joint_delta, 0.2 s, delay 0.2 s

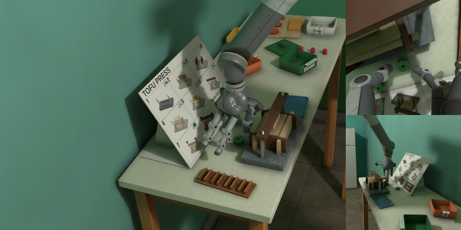R joints 5 43 12 103 -25 42 -69, 605 46 44, 0 0 -100, 28 96 0, 52, tips 0 -39 176, 30 124 157, 0 36 178, -30 125 157. Torso joints 852. Base. Camera -20 1197 1015, 51 -66 -55, -83 -54 -12

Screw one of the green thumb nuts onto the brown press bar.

R498510498500500489506501t500500500i500500500m500500500r500500500 B500500500
